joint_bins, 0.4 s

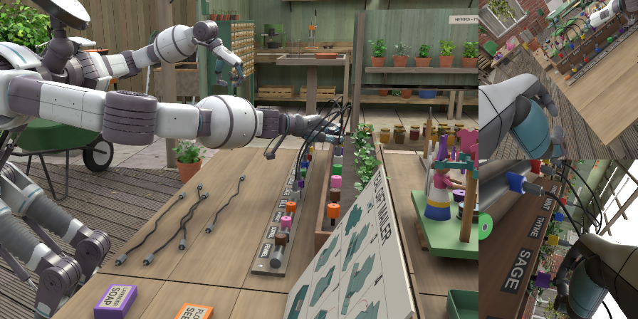R joints 121 21 -98 81 -6 -32 25, 1030 91 150, 95 -15 -27, 20 97 16, 0, tips 18 44 132, 28 69 135, 9 56 78. L joints 148 101 -93 117 91 -73 7, 564 556 237, -1 0 -100, -98 18 0, 10, tips 24 -37 133, 26 -80 135, 8 -54 93. Torso joints 288. Base. Camera 1030 -1326 499, -22 94 -28, 98 22 -1

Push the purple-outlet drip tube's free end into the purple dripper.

127 130 129 132 127 126 128 1 128 128 128 128 128 128 128 128 128 128 128 128 128 128 128 128 20 128 128 128 128 128 128 128 128 128 128 128 128 128
